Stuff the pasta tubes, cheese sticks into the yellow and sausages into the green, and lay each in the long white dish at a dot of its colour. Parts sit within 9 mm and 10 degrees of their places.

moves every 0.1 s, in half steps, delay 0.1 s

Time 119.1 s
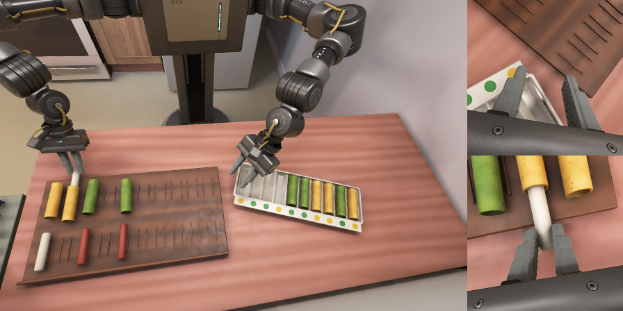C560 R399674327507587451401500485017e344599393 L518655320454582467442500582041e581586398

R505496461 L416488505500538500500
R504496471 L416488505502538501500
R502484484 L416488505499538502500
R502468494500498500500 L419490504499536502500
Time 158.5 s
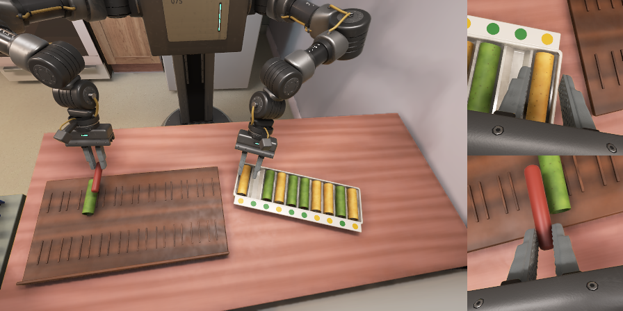C560 R418665330504587451400500491017e360591380 L528661326485582444403500526040e587589399

R462522574 L459488491500536500500
R472542557 L459486491500538500500
R486550529 L460490490500538500500
R496542509500498500500 L463490489500538500500
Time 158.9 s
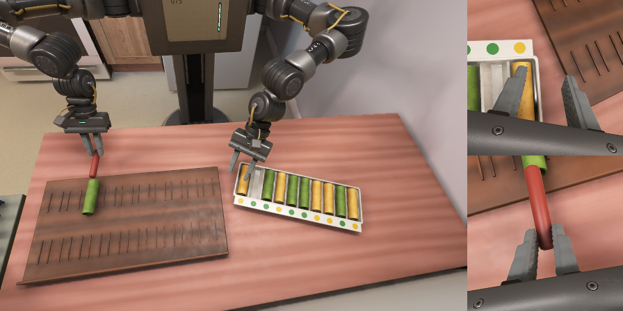C560 R412670342505587450400500491017e353591386 L520659324473582449412500547040e585588399

R500522493 L460490493502538501500
R500508483 L462488494500536500500
R504500468 L459488494499536502500
R505500456 L460490493499538502500
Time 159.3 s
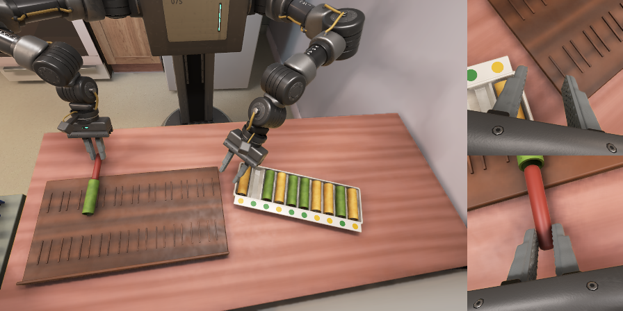C560 R412674340505587450400500490017e352595386 L513657323462582458426500567040e582588397

R506498449 L460490493500538500500
R504498448 L463490492500536500500
R504498448e519496484 L461488495500536500500
R505500451 L462488494500538500500
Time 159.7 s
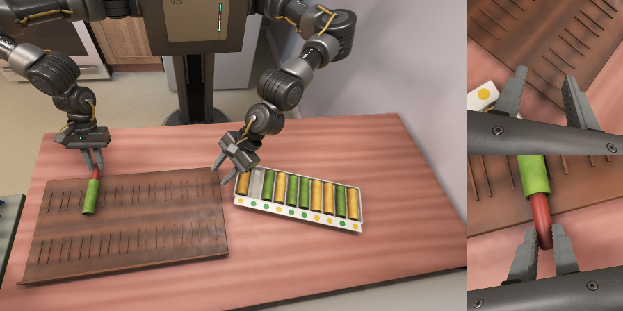C560 R413674331505587451401500490017e354596384 L506655321452582468444500583040e576588395

R506498459 L462488494500538500500
R503498472 L463490492500536500500
R502482484 L462490494500536500500
R501466496 L464490495500536500500
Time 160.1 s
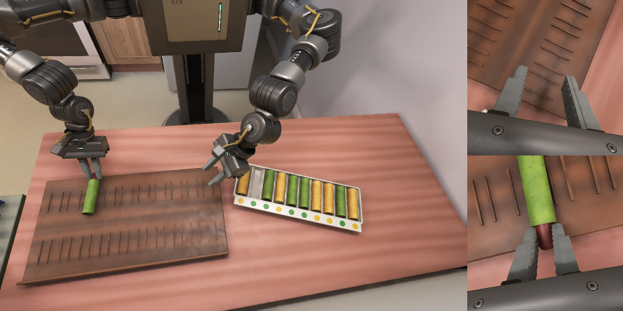C560 R414674324505587451401500490017e357596382 L498653320446582481466500594040e566587392

R510440497498494499500 L470490497500532500500
R522430497500484500500 L478492499499524502500
R549444492499464502500 L488494499
R570472490499448502500
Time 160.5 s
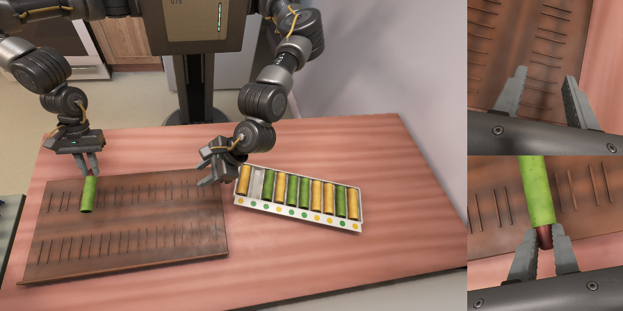C560 R416663323509587451401500484017e357591383 L493651319443582491485500599040e554587390

R584494488500436500500 L500500500500500500500
R585496487500434500500
R584496488500434500500
R586494489498434499500
